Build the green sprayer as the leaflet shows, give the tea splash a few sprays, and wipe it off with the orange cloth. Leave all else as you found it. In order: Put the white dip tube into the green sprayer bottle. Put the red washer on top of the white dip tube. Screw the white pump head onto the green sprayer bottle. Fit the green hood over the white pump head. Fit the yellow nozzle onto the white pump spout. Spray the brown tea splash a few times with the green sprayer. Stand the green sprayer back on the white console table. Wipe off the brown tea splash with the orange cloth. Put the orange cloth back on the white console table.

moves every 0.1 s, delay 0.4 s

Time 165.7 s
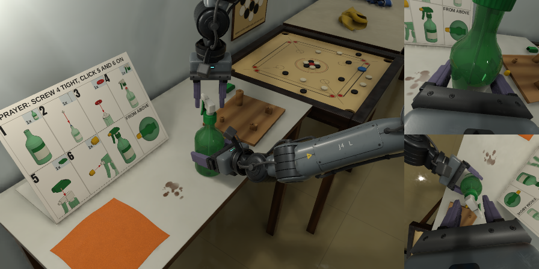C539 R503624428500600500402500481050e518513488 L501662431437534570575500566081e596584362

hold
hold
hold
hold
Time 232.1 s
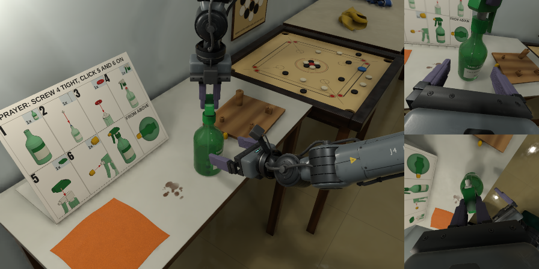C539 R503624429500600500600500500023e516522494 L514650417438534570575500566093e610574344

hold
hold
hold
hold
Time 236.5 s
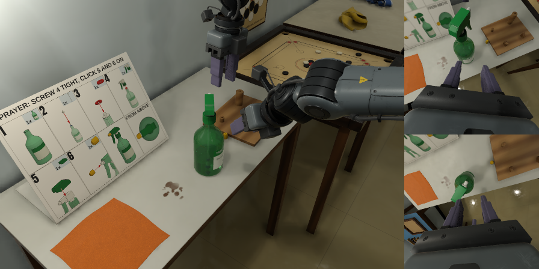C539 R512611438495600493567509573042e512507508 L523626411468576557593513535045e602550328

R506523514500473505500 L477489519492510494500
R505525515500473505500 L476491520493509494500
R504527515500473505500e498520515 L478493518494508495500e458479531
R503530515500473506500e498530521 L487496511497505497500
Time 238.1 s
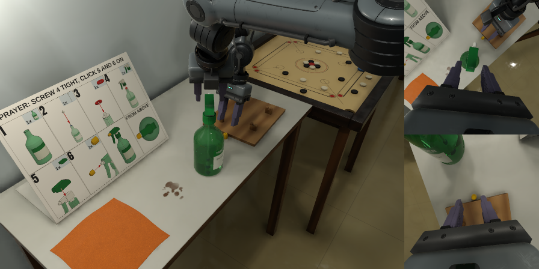C539 R519666465485596478419501558042e519547536 L503615426500592538600500500045e558542353

hold
hold
hold
hold
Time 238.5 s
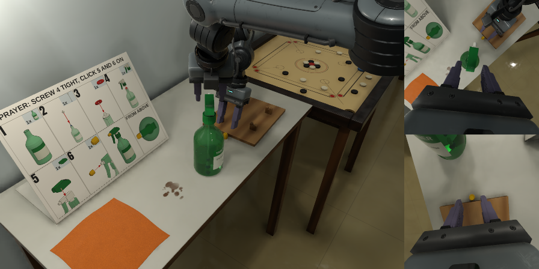C539 R518666465484596477418500557042e519547536 L503615426500592538600500500045e558542353

hold
hold
hold
hold
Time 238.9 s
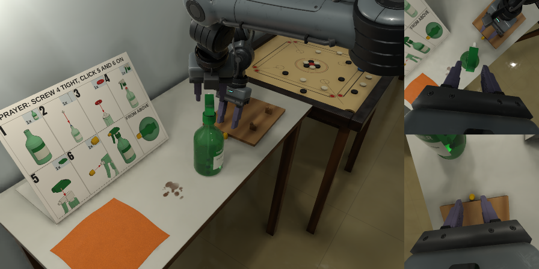C539 R518666465484596477418500557042e519547536 L503615426500592538600500500045e558542353

hold
hold
hold
hold
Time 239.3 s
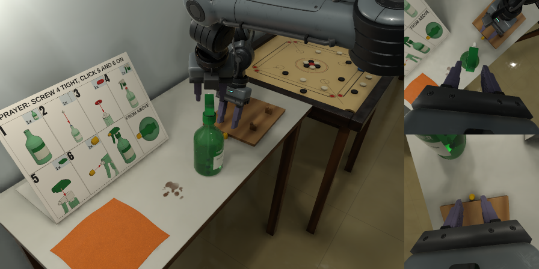C539 R518666465484596477418500557042e519547536 L503615426500592538600500500045e558542353

hold
hold
hold
hold
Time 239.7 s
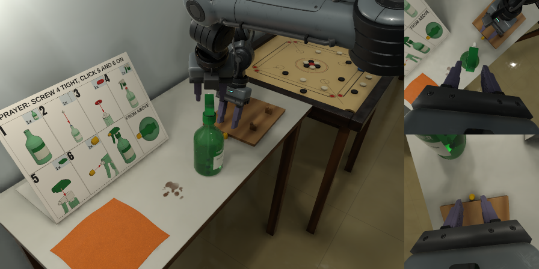C539 R518666465484596477418500557042e519547536 L503615426500592538600500500045e558542353

hold
hold
hold
hold
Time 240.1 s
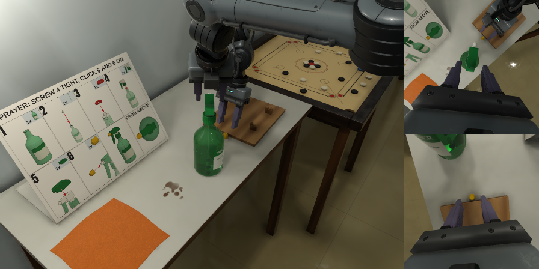C539 R518666465484596477418500557042e519547536 L503615426500592538600500500045e558542353

hold
hold
R498511497 L500510503
R497521494e507517493 L499520506
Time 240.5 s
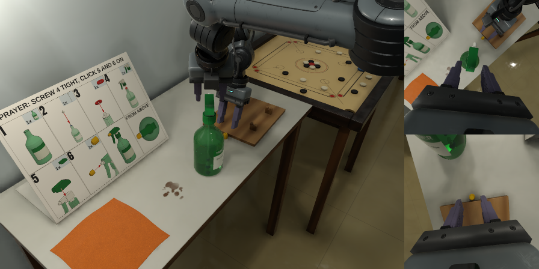C539 R518666465484596477418500557042e519547536 L503615426500592538600500500045e558542353

R498524494e511523495 L500524508
R497522495 L500522508
R497514497 L500514505
L500504501
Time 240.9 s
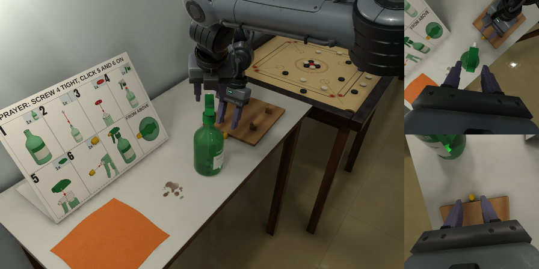C539 R518668465484596477418500557042e519548535 L503616427500592538600500500045e558543353

hold
hold
hold
L500500500
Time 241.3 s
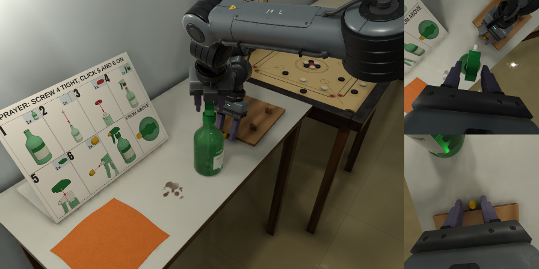C539 R517677462484596477418500557042e523556532 L503625429500592538600500500045e558547357

hold
hold
hold
hold
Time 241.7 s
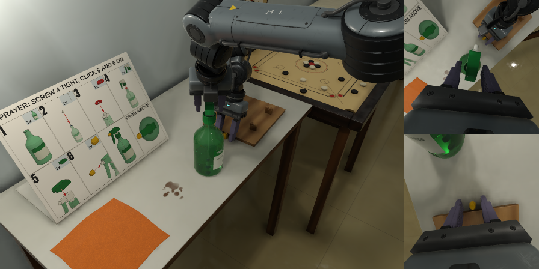C539 R517677463484596477418500557042e523556532 L503625429500592538600500500045e558547356

hold
hold
hold
hold
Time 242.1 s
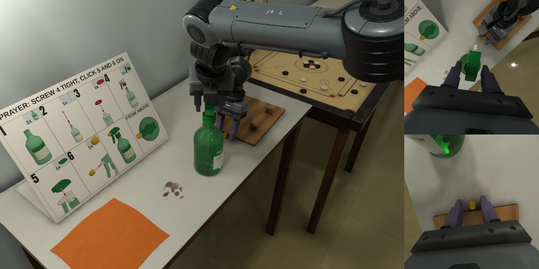C539 R517677463484596477418500557042e523556532 L503625430500592538600500500045e558547356

hold
hold
hold
hold
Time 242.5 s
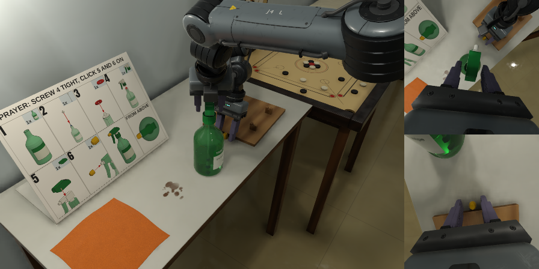C539 R517677463484596477418500557042e523556532 L503625430500592538600500500045e558547356

hold
hold
hold
hold
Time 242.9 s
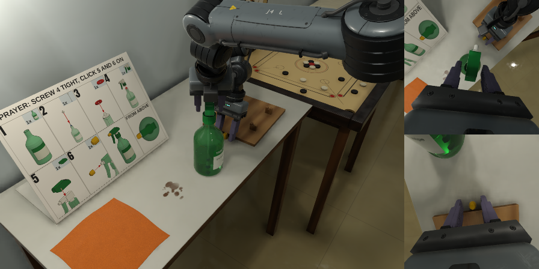C539 R517677463484596477418500557042e523556532 L503625430500592538600500500045e558547356

hold
hold
hold
hold
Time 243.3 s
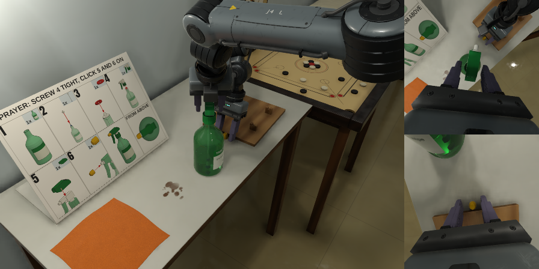C539 R517677463484596477418500557042e523556532 L503625430500592538600500500045e558547356

hold
hold
hold
hold
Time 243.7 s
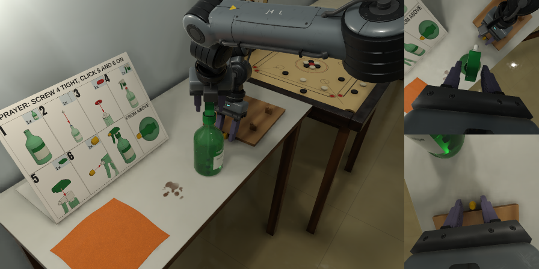C539 R517677463484596477418500557042e523556532 L503625430500592538600500500045e558547356

hold
R500500500500500500460 L500500500500500500460
R500500500500500500460 L500500500500500500460
R500500500500500500460 L500500500500500500460
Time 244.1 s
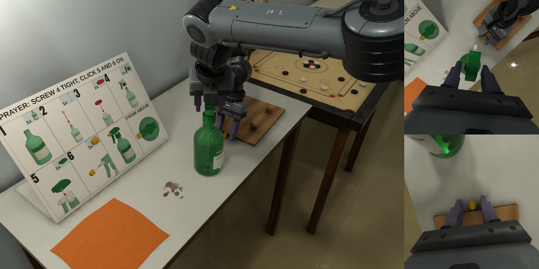C539 R517677463484596477418500557042e523556532 L503625430500592538600500500045e558547356

hold
R500500500500500500465
L500500500500500500467
hold
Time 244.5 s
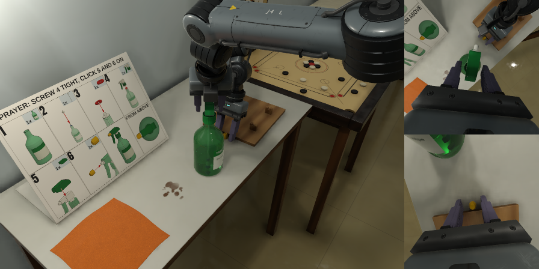C539 R517677463484596477418500557042e523556532 L503625430500592538600500500045e558547356

hold
R500499500
R500490500 L500497500
R500480500 L500494500
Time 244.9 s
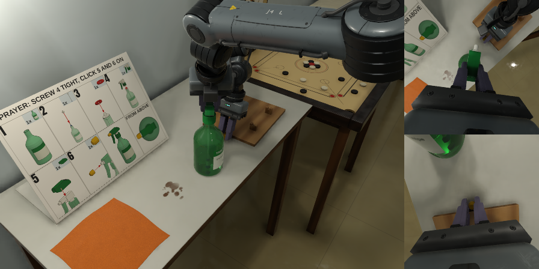C539 R517677463484596477418500557016e523556532 L503625430500592538600500500022e558547356

R499475500 L499494501500502500500
R499475500499499499500 L499496500500504500500
R496476498491496500500
R492477495480492501500 L499497500
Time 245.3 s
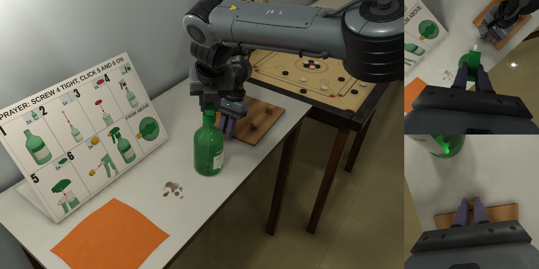C539 R517674463484596477418500557016e521553534 L503625429500593538600500500022e558547356

R490476494475489502500
R490475494474489503500
R490475492474490504500 L500499499
R491476493474491505500
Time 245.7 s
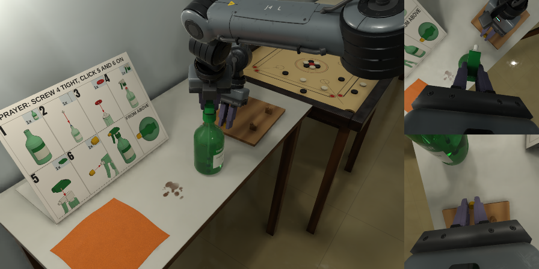C539 R516663461485593468415505553016e521547544 L503623429501593538600500497022e557546357

R491476494473492506500
R492476494473492507500
R492477494474493508500
R492476493474494508500
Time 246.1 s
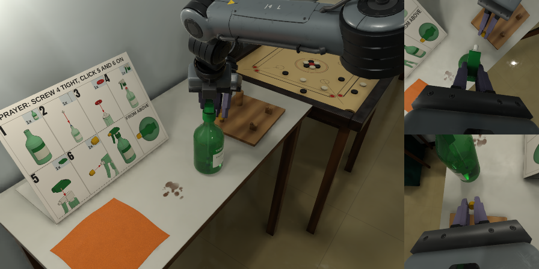C539 R512652459489574433408518534016e526546558 L503623430501593538600500497022e557546357

R493477494474495508500
R494477495474496508500
R495477494473497508500
R495478494473498508500
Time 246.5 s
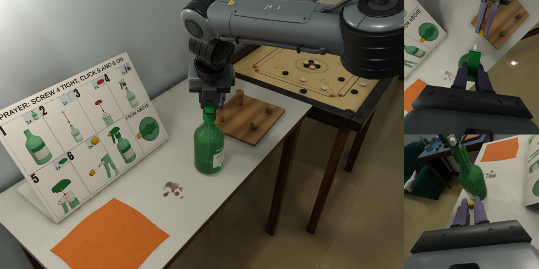C539 R508641456492541409403517516016e532553562 L503623430501593538600500497022e557546357

R496479494473499509500
R496480496475500508500
R498489498484500505500
hold
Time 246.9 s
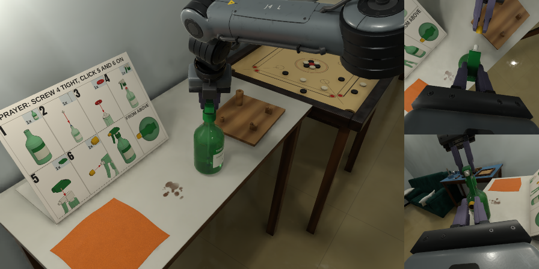C539 R505631454495502400401509505016e539567557 L503623430501593538600500497022e557546357

R499499500
hold
hold
hold
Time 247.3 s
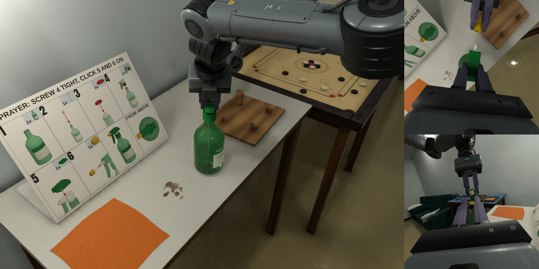C539 R504624453498473404400500503016e548580547 L503623429501593538600500497022e557546357

hold
hold
hold
hold
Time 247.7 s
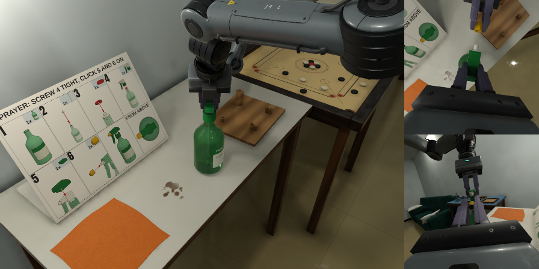C539 R504624453497473404400500503016e548579547 L503623430501593538600500497022e557546357

hold
hold
hold
hold
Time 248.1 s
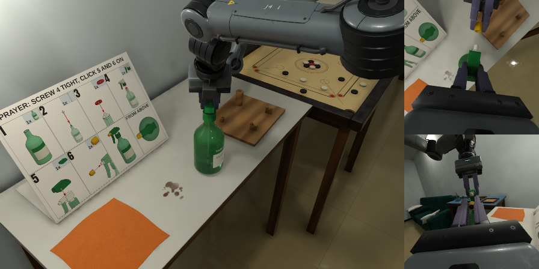C539 R504624453497473404400500503016e548579547 L503623430501593538600500497022e557546357

hold
hold
hold
hold
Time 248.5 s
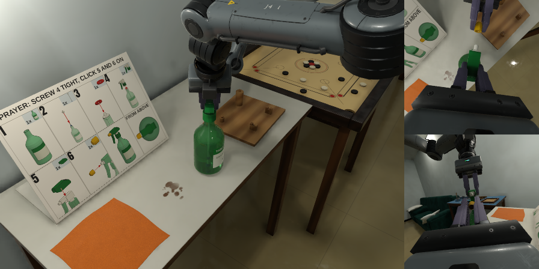C539 R504624453497473404400500503016e548579547 L503623430501593538600500497022e557546357

hold
hold
hold
hold
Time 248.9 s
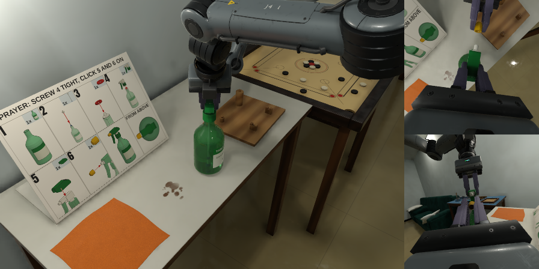C539 R504624453497473404400500503016e548579547 L503623430501593538600500497022e557546357

hold
hold
hold
hold
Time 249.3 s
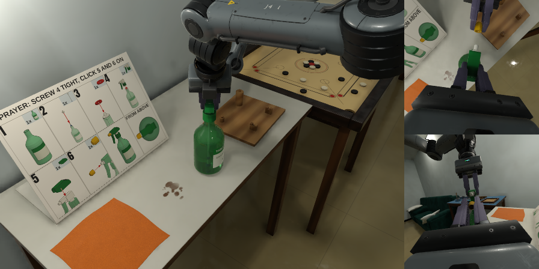C539 R504624453497473404400500503016e548579547 L503623430501593538600500497022e557546357

hold
hold
hold
hold
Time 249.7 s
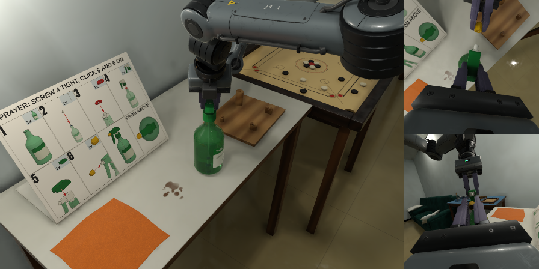C539 R504624453497473404400500503016e548579547 L503623430501593538600500497022e557546357

hold
hold
hold
hold
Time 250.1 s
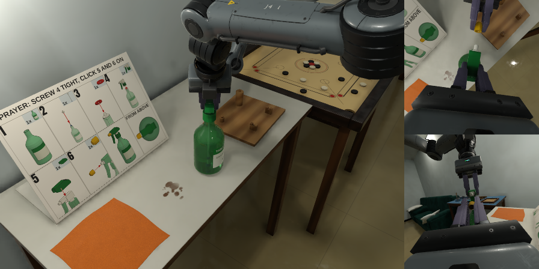C539 R504624453497473404400500503016e548579547 L503623430501593538600500497022e557546357

hold
hold
hold
R500493494499500500500
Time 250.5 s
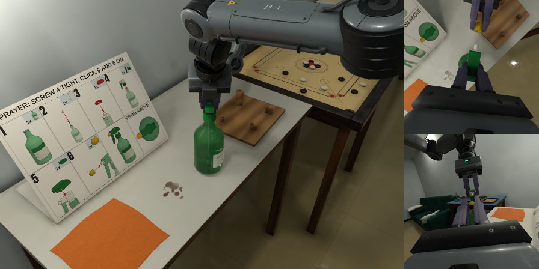C539 R504624453497473404400500503016e548579547 L503623430501593538600500497022e557546357

R500487489
R499487487
R499491488
R500496489
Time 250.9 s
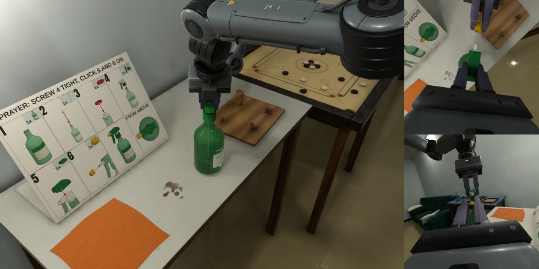C539 R504624453497473404400500503016e548579547 L503623430501593538600500497022e557546357

R500498490
hold
R499500498
hold
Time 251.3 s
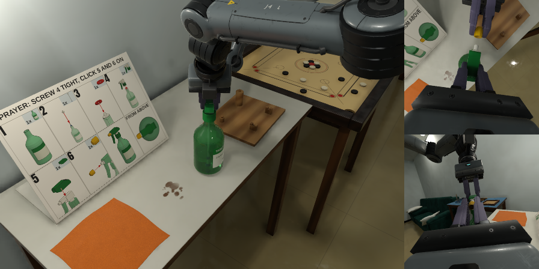C539 R504619447497472404400500503016e545577547 L503623430501593538600500497022e557546357

hold
hold
R500500501
hold
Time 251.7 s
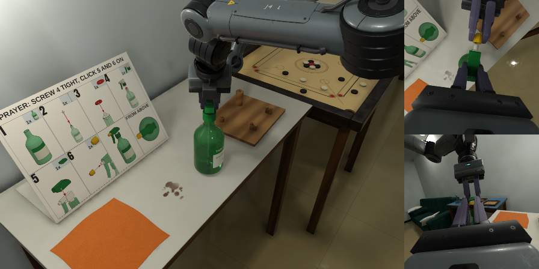C539 R504619445497472404400500503016e545577546 L503623430501593538600500497022e557546357

hold
hold
hold
hold
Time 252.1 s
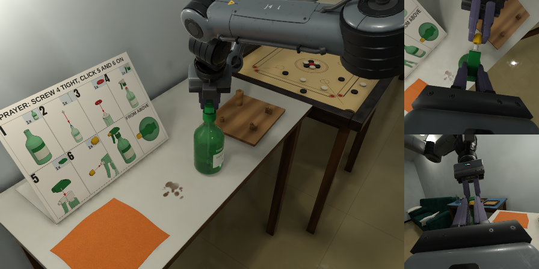C539 R504619445497472404400500503016e545577546 L503623430501593538600500497022e557546357

hold
hold
hold
hold
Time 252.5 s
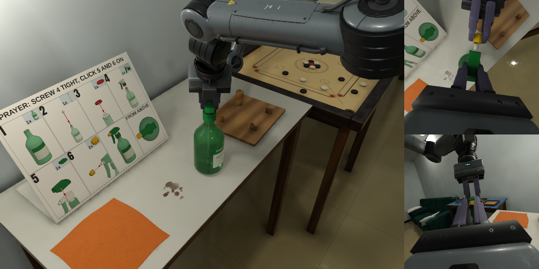C539 R504619445497472404400500503016e545577546 L503623430501593538600500497022e557546357

hold
hold
hold
hold
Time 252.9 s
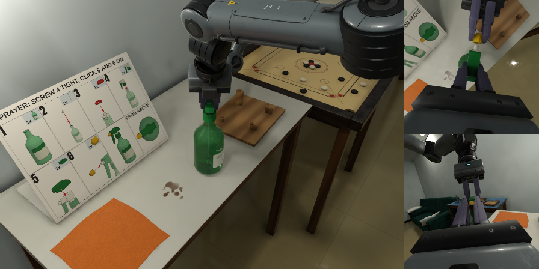C539 R504619445497472404400500503016e545577546 L503623430501593538600500497022e557546357

hold
hold
hold
hold
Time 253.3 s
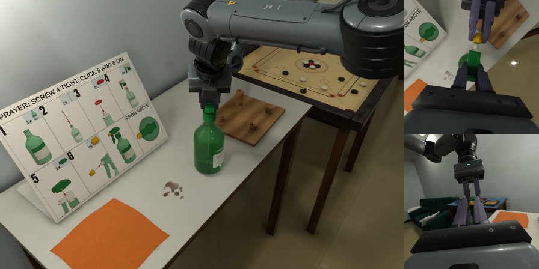C539 R504619445497472404400500503016e545577546 L503623430501593538600500497022e557546357

hold
hold
hold
hold
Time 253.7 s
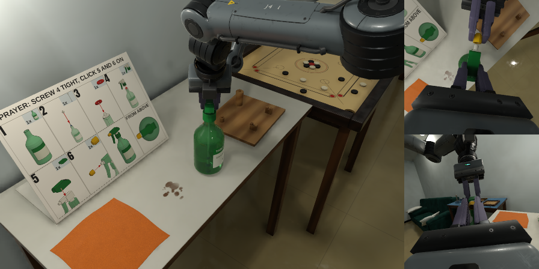C539 R504619445497472404400500503016e545577546 L503623430501593538600500497022e557546357

hold
hold
hold
hold
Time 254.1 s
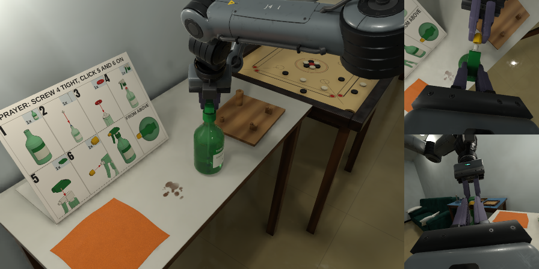C539 R504619445497472404400500503016e545577546 L503623430501593538600500497022e557546357

hold
hold
hold
hold
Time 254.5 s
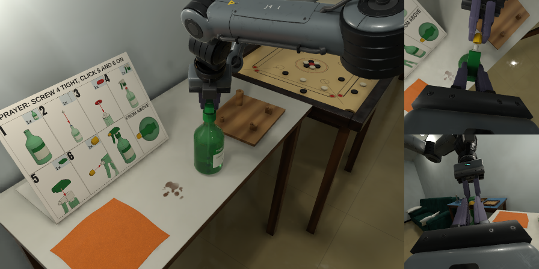C539 R504619445497472404400500503016e545577546 L503623430501593538600500497022e557546357

hold
hold
hold
hold
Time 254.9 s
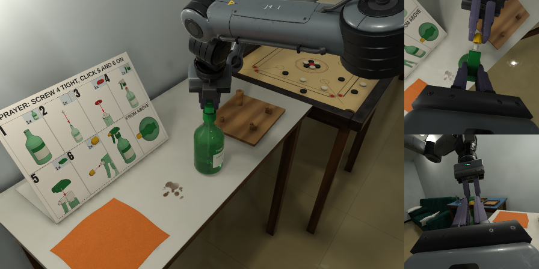C539 R504619445497472404400500503016e545577546 L503623430501593538600500497022e557546357

hold
hold
hold
hold
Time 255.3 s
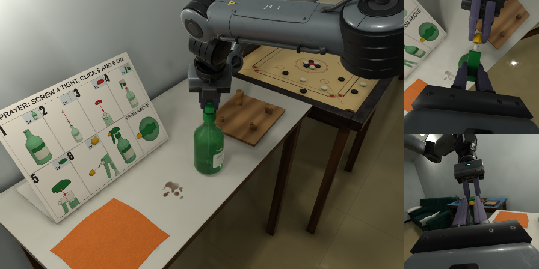C539 R504619445497472404400500503016e545577546 L503623430501593538600500497022e557546357

hold
hold
hold
hold
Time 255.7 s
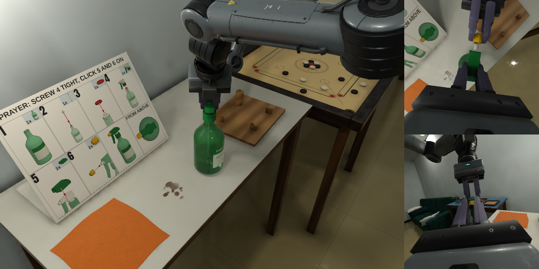C539 R504619445497472404400500503016e545577546 L503623430501593538600500497022e557546357

hold
R499500500
hold
R499500497
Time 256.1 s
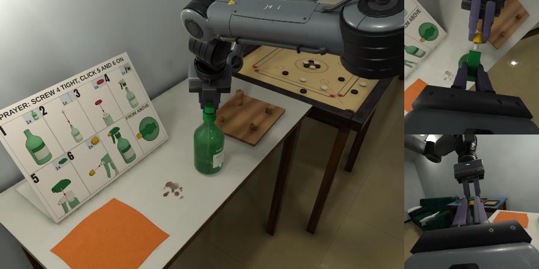C539 R504619445497472404400500503016e545577546 L503623430501593538600500497022e557546357

R499499493
R499499491 L500499501
R500500491 L500499504
R500499490 L501499508
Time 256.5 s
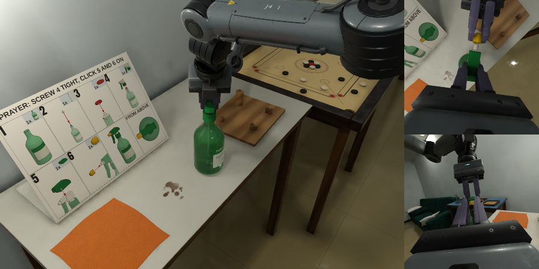C539 R504619445497472404400500503016e545577545 L503623430501593538600500497022e557546357

R500498489 L501499512
R500498488 L501499515
R500497486 L502498518
hold
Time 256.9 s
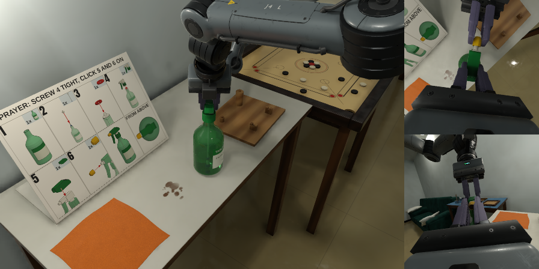C539 R503619443498472404400500503016e544577544 L503623429501593537600500498022e557546357

L502498517
R501496486
hold
hold
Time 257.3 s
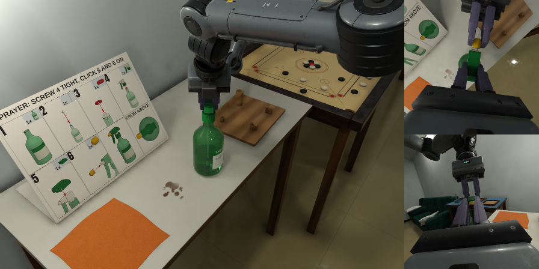C539 R503620442497472404400500503017e544578543 L503623430501594534600500498022e556546358

hold
hold
R501496491 L502498507
R501496493 L501498501
